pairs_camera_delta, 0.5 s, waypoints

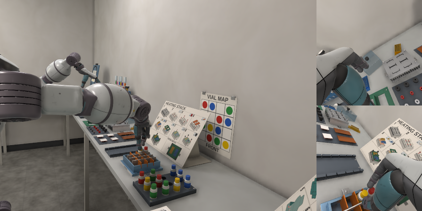R -82 192 1041, -6 96 26, 30 -23 92, 12, tips 21 35 153, 23 81 155, 9 53 87. L -513 -118 1593, -5 99 16, -84 4 -55, 119, tips 22 14 152, 30 -130 154, 6 -130 154. Base. Camera 458, 5 -99 -16

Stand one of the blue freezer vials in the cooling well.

R: position x=+62 y=-15 z=-73 grip=+1 thumb thumb_x=+0 thumb_y=+0 thumb_z=+0 index index_x=+0 index_y=-1 index_z=+0 middle middle_x=+0 middle_y=+2 middle_z=+6 | L: position x=+0 y=+0 z=+0 | base forward=+0 left=+0 turn_left=+0.0
